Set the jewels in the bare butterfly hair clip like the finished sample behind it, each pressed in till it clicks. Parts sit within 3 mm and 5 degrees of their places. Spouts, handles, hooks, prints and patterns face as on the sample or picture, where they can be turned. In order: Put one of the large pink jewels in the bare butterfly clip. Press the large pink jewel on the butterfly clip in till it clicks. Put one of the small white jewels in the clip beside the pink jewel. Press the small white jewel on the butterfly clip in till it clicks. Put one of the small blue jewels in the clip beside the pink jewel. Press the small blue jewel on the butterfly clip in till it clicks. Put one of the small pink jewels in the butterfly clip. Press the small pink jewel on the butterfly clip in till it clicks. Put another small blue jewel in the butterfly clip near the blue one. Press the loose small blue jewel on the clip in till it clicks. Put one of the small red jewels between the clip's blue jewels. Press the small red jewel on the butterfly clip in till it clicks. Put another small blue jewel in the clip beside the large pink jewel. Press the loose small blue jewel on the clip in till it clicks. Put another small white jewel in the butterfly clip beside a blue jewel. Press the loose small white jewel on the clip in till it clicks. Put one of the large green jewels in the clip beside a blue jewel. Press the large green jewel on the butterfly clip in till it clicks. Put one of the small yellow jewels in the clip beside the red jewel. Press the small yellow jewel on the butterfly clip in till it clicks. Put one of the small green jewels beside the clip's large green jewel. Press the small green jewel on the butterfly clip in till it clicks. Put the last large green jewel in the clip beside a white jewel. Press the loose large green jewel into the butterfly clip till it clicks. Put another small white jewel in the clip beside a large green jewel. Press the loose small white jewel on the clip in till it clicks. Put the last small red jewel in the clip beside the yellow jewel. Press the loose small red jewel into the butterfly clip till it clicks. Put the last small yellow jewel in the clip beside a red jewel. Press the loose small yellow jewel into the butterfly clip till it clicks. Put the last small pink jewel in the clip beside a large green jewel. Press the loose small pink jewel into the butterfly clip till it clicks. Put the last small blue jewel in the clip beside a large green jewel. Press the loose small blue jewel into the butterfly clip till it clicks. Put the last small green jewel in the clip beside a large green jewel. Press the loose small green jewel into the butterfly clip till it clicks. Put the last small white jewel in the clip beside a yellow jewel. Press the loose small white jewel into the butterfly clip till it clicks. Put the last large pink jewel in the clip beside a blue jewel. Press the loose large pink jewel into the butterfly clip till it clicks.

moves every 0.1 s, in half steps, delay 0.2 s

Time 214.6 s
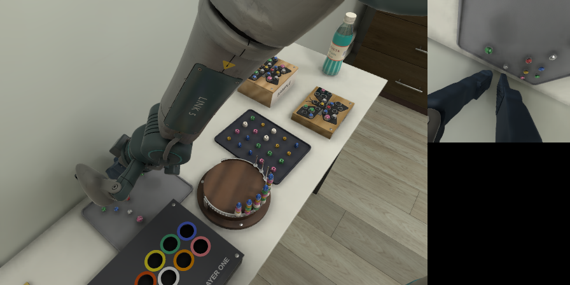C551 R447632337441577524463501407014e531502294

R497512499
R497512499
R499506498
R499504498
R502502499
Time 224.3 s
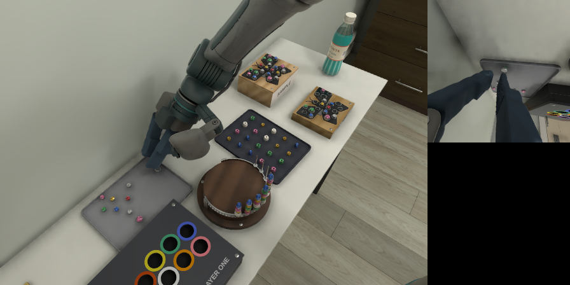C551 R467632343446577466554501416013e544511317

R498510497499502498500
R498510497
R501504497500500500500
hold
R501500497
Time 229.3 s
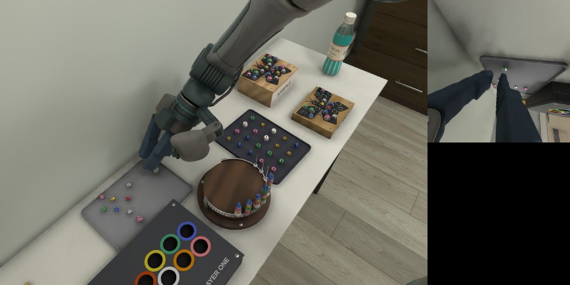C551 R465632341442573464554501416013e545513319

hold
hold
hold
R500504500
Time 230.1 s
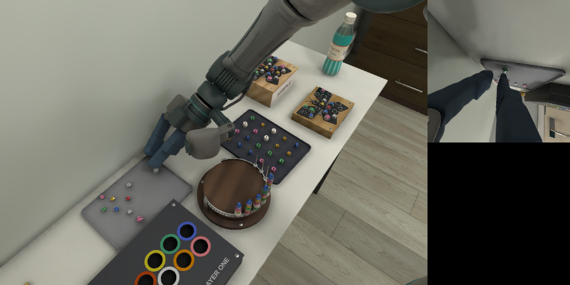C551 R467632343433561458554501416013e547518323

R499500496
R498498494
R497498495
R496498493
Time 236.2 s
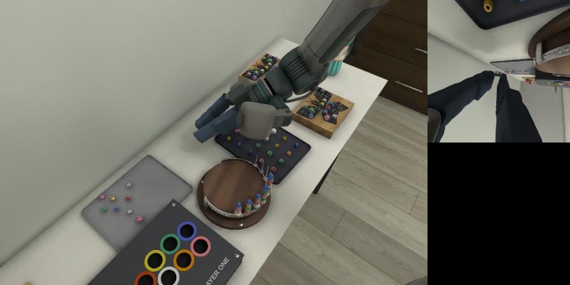C551 R493621354417550476521488403011e567505328

R595498552500532500500
R596496554502532499500
R595498552502532499500
R595498552500534500500
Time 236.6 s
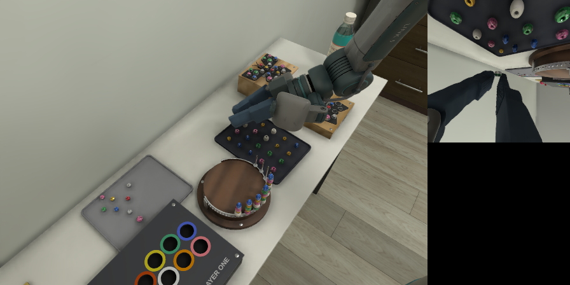C551 R515621367413550498495488401011e580502331

R596498554500534500500
R596496554499532498500
R596496554499532498500
R596498554500534500500
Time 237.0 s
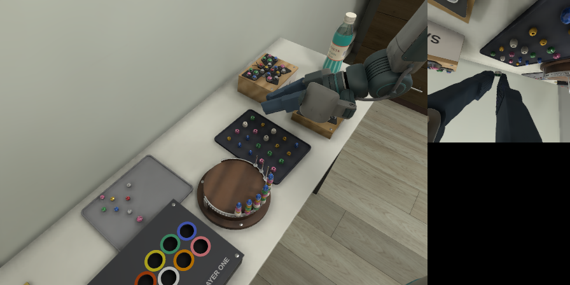C551 R532622377415550517474488404011e593500333

R596498554502534499500
R595500552502534499500
R591502550502532499500
R581508542500528500500
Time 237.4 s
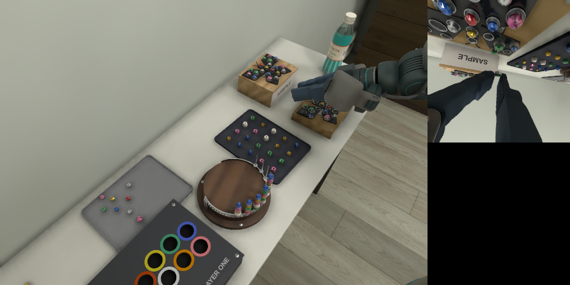C551 R552621389421550536453487413011e604500333

R565508536500522500500
R546506525500516500500
R527502515502510499500
R513500506
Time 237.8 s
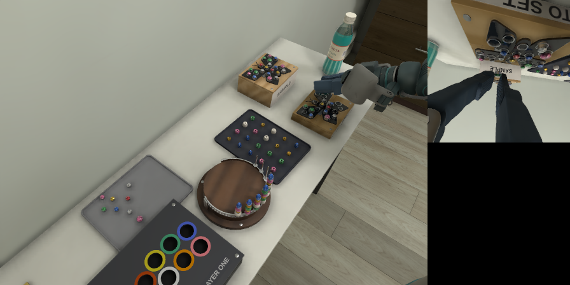C551 R570623399430550551435487425011e612501334

hold
hold
hold
R502508496500502500500
R502518496
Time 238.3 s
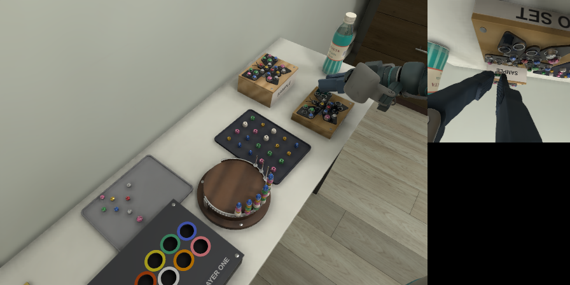C551 R573624401432550554433488427011e614502334

R502520496
R502512499500500500500
R502508499
R501506497
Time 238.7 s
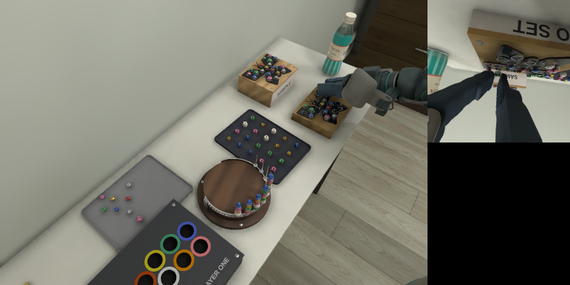C551 R573627400433550554433488427011e614504335

hold
hold
hold
R500496500
R501494502
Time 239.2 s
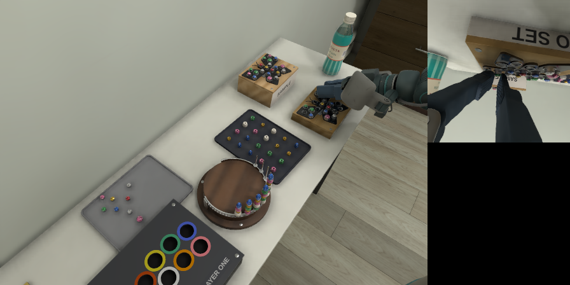C551 R573629400433551554433488427011e614506336

hold
hold
hold
R501498497500500500503
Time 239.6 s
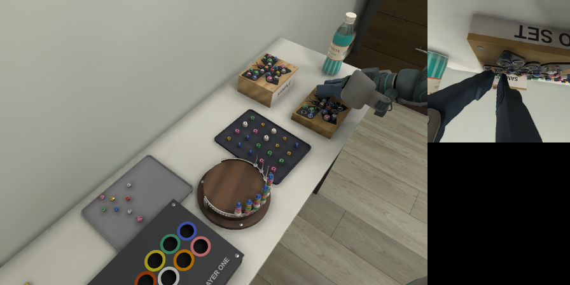C551 R573629401433551554433488427010e614506336

R501500497
hold
hold
hold
hold
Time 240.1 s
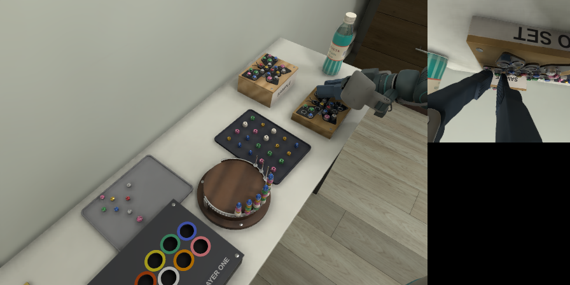C551 R573629401433551554433488427013e614506336

hold
R501488497507498496500
R502478496512498489500
R512478497514500488500
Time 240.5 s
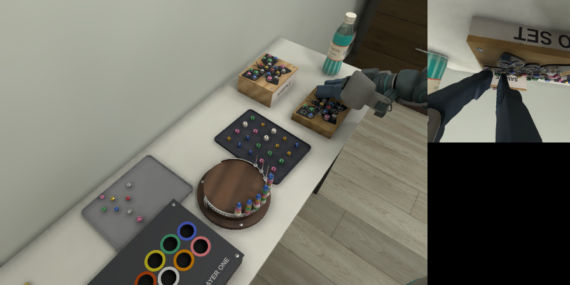C551 R573629401433551554433488427013e614506336

R521486498512502489500
R518496502
R507502500
R502508499
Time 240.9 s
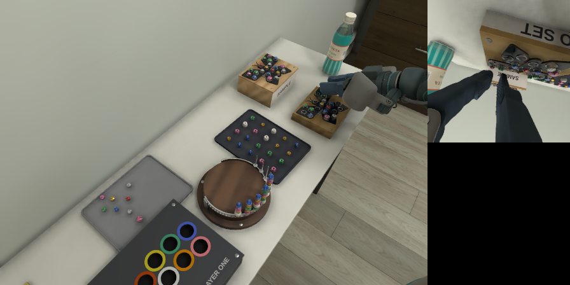C551 R575626400436551558432499426013e614502334

R499508498
R499510498
R497516499
R499516498499500498500
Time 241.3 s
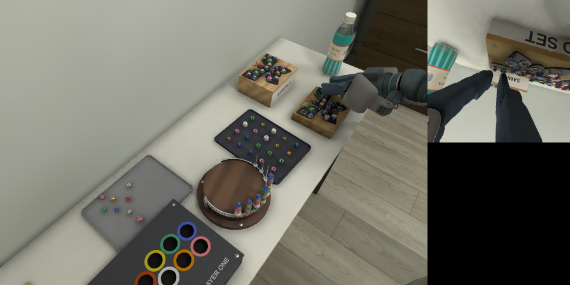C551 R576627401437550559432500426013e615504335

hold
hold
R501502497498500497497
R501488497
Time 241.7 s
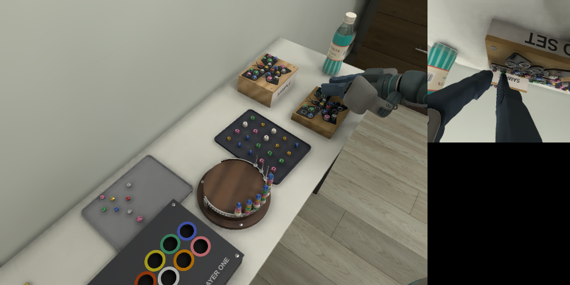C551 R576627401436550559432501426013e615505335

R501476497
R499468496500500500500
R487470487500496500500
R471476481498492501500
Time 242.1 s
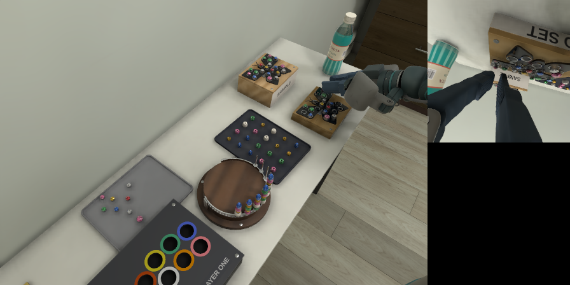C551 R576625401437551558432501426010e614502334

R444484467498484501500
R423494453499476503500
R406496445498472504500
R401498441497470502500
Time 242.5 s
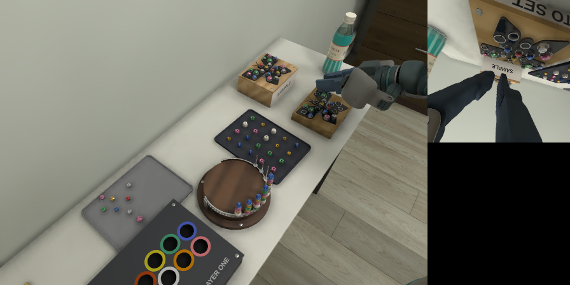C551 R568621396432551553439500421010e611498332

R401496441497470502500
R401496441497470502500
R401496441497470502500
R401496441497468502500
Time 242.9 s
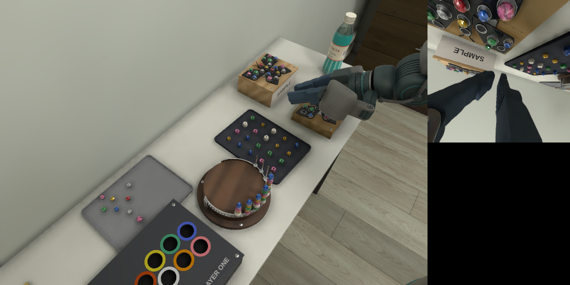C551 R550621386423551539454498411010e601498332

R401498441497470502500
R401498441497470502500
R401496439497470502500
R402496440496470501500
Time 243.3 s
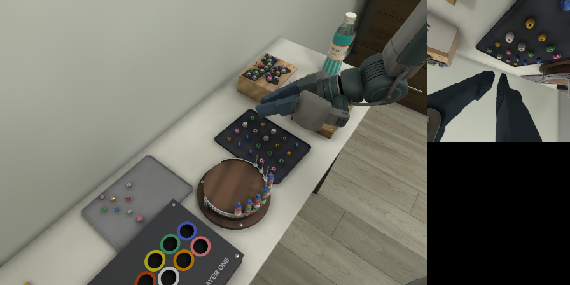C551 R526621373416551518476495403010e589498331

R402498440496470501500
R401498441496470501500
R401496441496470501500
R402496440496470501500
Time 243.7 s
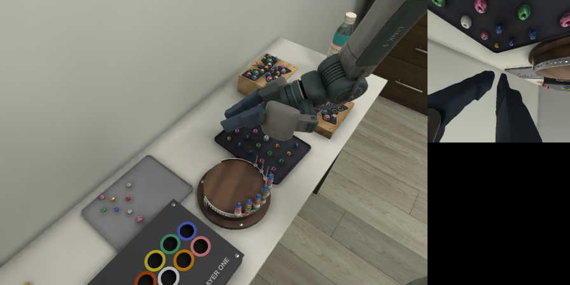C551 R508621362414551500495492400010e576500328

R402496440497470502500
R403500442497470502500
R402506443497470499500
R403514442496470498500
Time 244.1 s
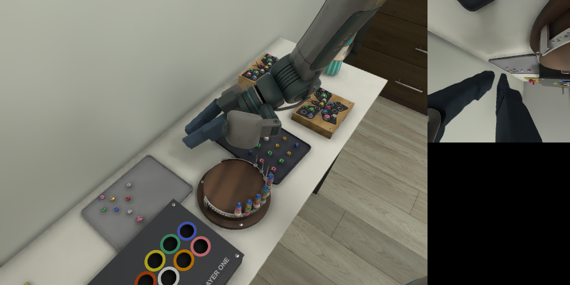C551 R485621349417551478519489402010e563504325

R406520442497472499500
R411526446497474499500
R426526454497478499500
R442522464498482501500
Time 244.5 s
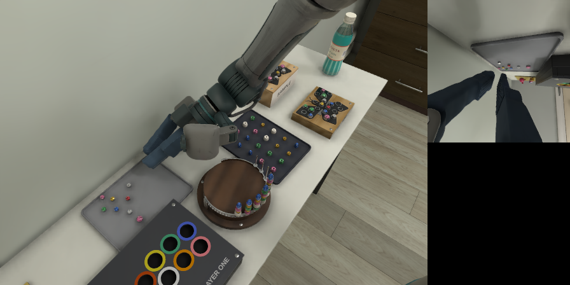C551 R464625337424551460539486409010e549512321

R466514477498490501500
R481508486500494500500
R493502493
hold
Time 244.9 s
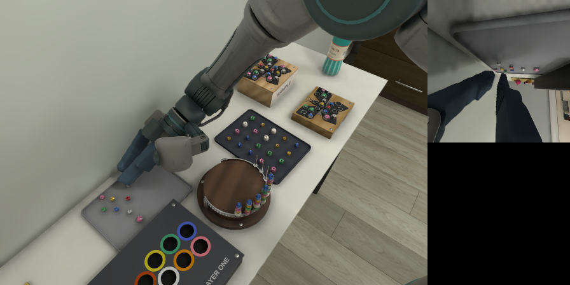C551 R454630331429551450549484414010e540522319

hold
hold
R499504498
R495512496
R497518495
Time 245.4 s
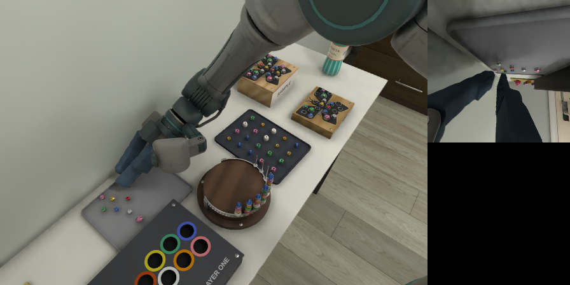C551 R453630330430551450550484415010e539523319

R498514497
R499510498
R499508498
R501504497
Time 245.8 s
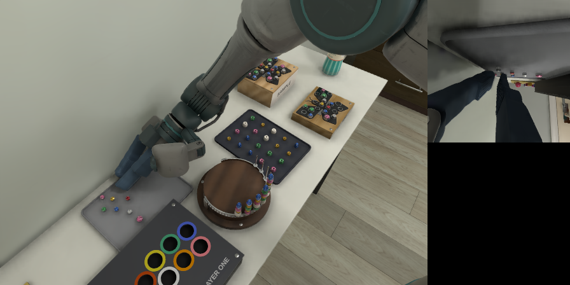C551 R452634330430551450550484415010e538526319

R501502497
hold
R500500500
hold
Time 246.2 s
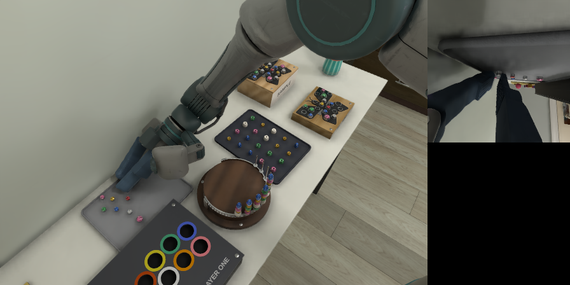C551 R452635330430551450550484415010e538527319

hold
hold
R499498498501502502503
R499498498501502502503
R499498498500500500503
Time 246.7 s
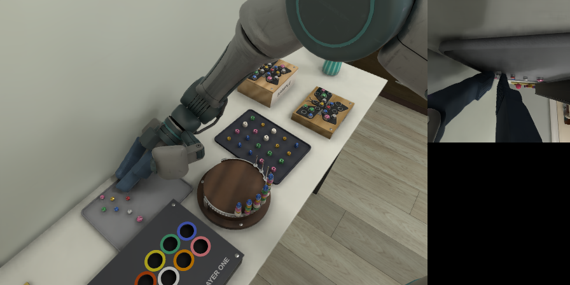C551 R452635330430551450550484415010e538528320

R501498497500500500495
R501498497
hold
hold
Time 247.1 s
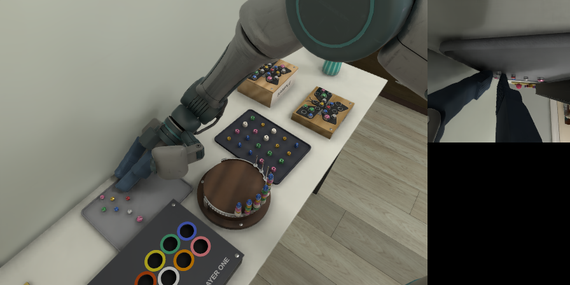C551 R451635330429550450549484414013e538528320

hold
hold
hold
hold
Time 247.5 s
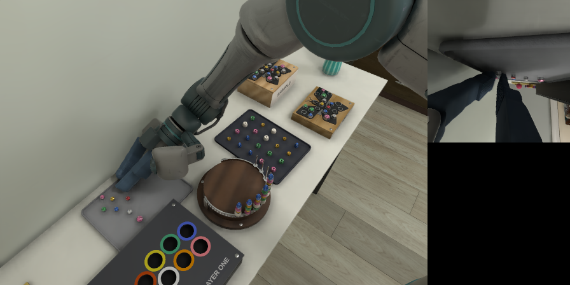C551 R451635330429550451549485414007e538528320

R502494499
R502488499
R503478501
R503474501
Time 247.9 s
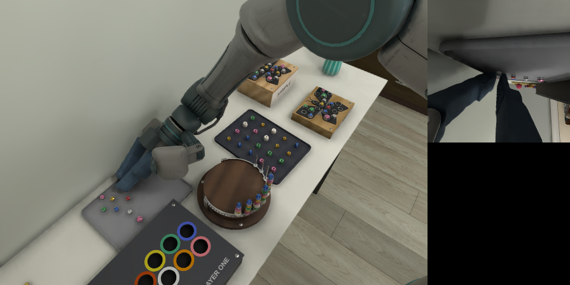C551 R452635330429550451549485414007e538528319

R503480501
hold
hold
hold
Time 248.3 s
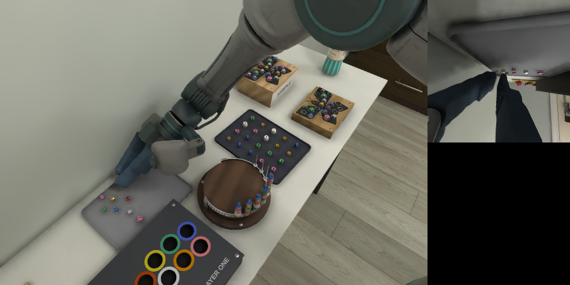C551 R452632331429550451549485414007e539525319

R514482503
R531466510
R557452524
R578454534500502500500
R593464541
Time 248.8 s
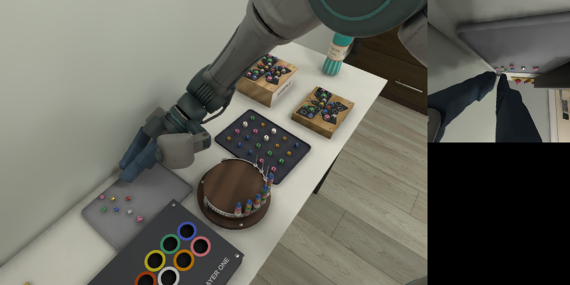C551 R456628332429550451549485414007e541521320

R600478541
R601490543
R602496545
R602498545500500500500
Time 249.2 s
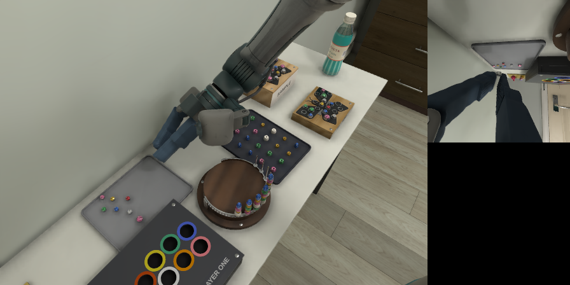C551 R472622340428550452548485413007e552513324

R601498543
R601498543
R601498543
R602500545
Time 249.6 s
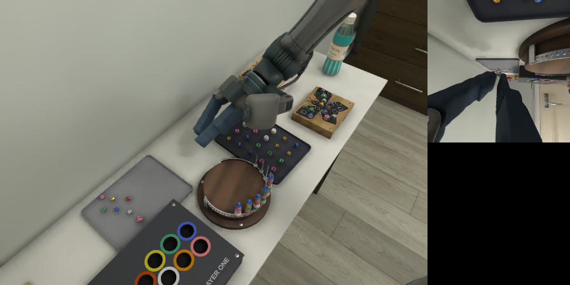C551 R496621351428550452547485413007e565512331

R600498546499502498500
R600498546
R601498543
R601498543
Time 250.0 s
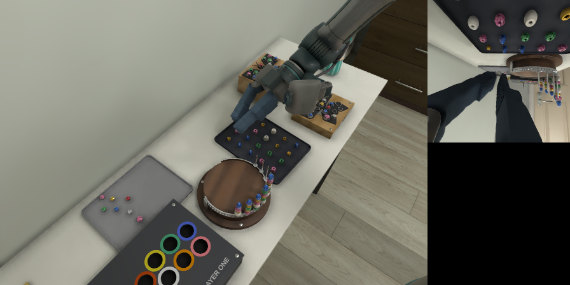C551 R514622360428550452547485413007e578513336

R601498543502500499500
R599498544
R599498544
R599500544
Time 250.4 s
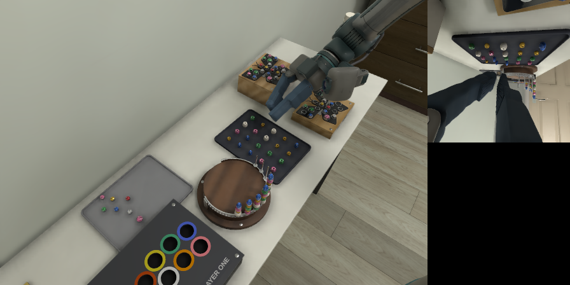C551 R536622369428550453546485413007e592515340

R597502541500502500500
R584506535
R568510529
R545508520
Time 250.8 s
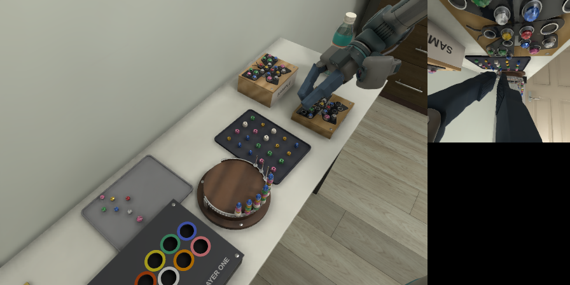C551 R558622380427550453546485412007e604520343

R528504510
R513500501
hold
hold
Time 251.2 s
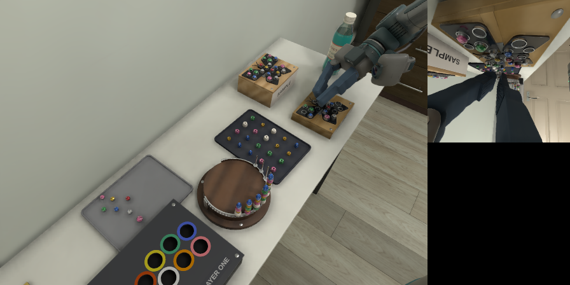C551 R567624384427550453546485412007e610526345

hold
R497506499
R497516499
R497518499
R499514498
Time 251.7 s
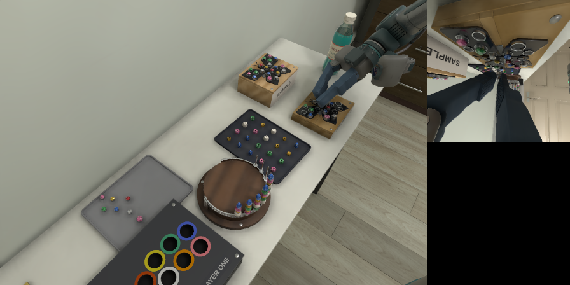C551 R567625384427550453546485412007e611526345

R501508497
R501504497
R501500497
hold
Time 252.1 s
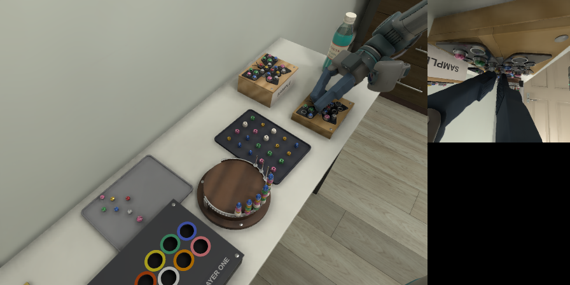C551 R567628384427550453546485412007e610530346

hold
hold
R501496497500500500504
hold
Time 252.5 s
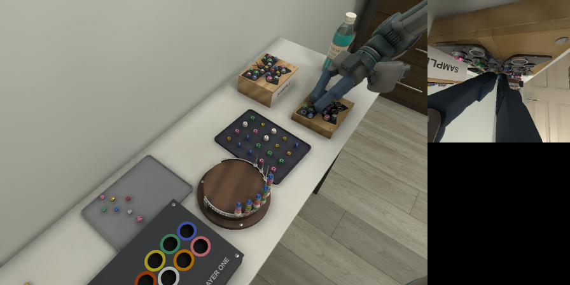C551 R567629384427550453546485412006e610530346

hold
R502498499
hold
hold
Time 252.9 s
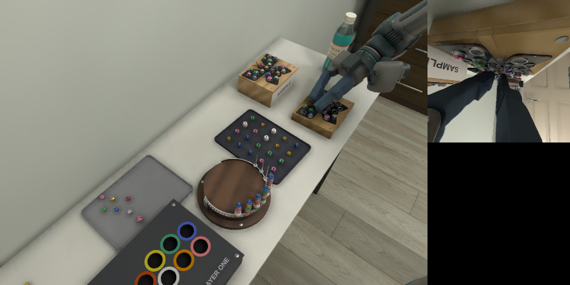C551 R567629384427550453546485412010e610530346

hold
hold
hold
R502488496509500503500
R503478498518500509500
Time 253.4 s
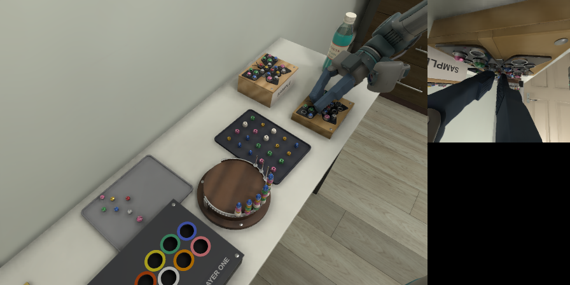C551 R567629384427550453546485412010e610530346

R506478506521500510500
R508488516518500509500
R507496514511500505500
R503502505
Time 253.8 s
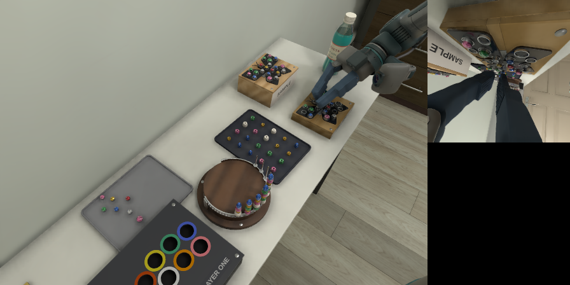C551 R567626385425551458546496411010e612525345

R499506498
R498508497
R498512497
R498514497
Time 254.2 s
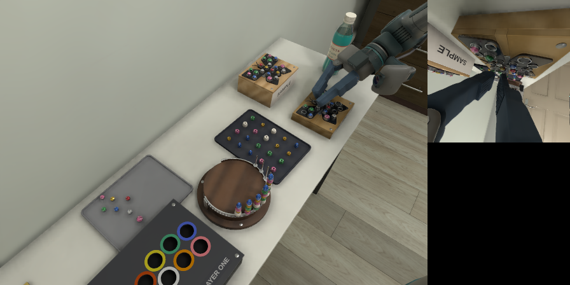C551 R568627387424551461546501411010e612526345

R498516497
hold
hold
R501500497
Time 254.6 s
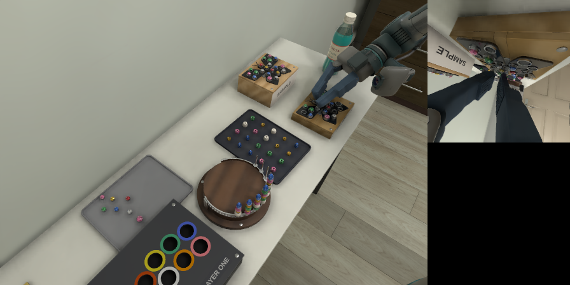C551 R568627387423551461546501411010e612528345

R502488499
R502476499
R499466496
R488468489
